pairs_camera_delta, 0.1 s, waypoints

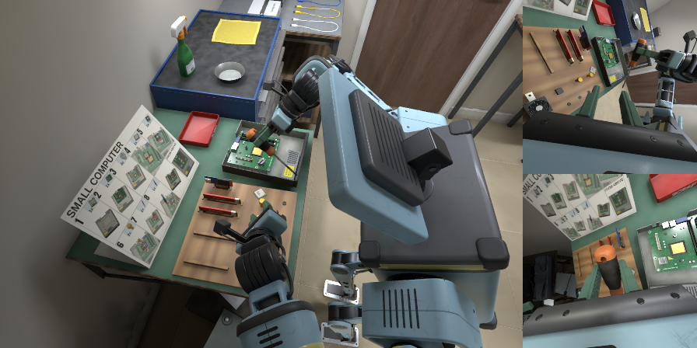R -5 -103 876, -62 57 53, 20 -54 82, 33. L -1 92 705, -1 -34 94, 64 -73 -26, 36. Base. Camera 911, 0 -59 -81

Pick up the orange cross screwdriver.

R: position x=-9 y=+18 z=-24 rotation rx=-2.6 ry=-1.4 rz=-1.2 grip=-32 | L: position x=+0 y=-1 z=+0 rotation rx=-0.5 ry=+0.3 rz=+0.1 | base forward=+0 left=+0 turn_left=+0.0
